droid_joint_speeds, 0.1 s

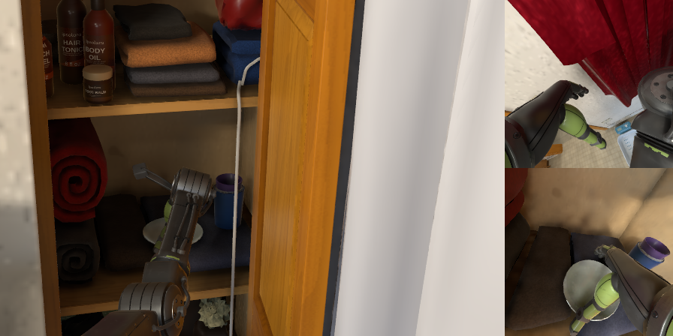R joints 70 31 -2 38 28 -66 9, 703 -479 54, 22 28 -93, 89 -46 7, 96, tips 15 -32 111, 21 125 111, 4 126 112, -12 125 110, -29 120 89. L joints 92 134 -14 126 141 -109 18, 71 364 283, 0 0 -100, -100 0 0, 96, tips 15 12 123, 21 -106 124, 4 -106 125, -13 -107 122, -28 -104 102. Torso joints 426. Camera -782 -198 923, 86 -27 -43, -27 -96 4

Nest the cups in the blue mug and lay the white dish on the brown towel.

[0.01, 0.00, 0.00, -0.02, 0.00, 0.01, -0.01, 0.00, 0.000, 0.000, 0.000, 0.000, 0.000, 0.000, 0.000, 0.000, 0.000, 0.000, -0.025, 0.020, 0.005, -0.020, 0.018, -0.01, 0.00, 0.00, 0.00, 0.00, 0.00, 0.00, 0.00, 0.000, 0.000, 0.000, 0.000, 0.000, 0.000, 0.000, 0.000, 0.000, 0.000, 0.000, 0.000, 0.000, 0.000, 0.000, 0.000]
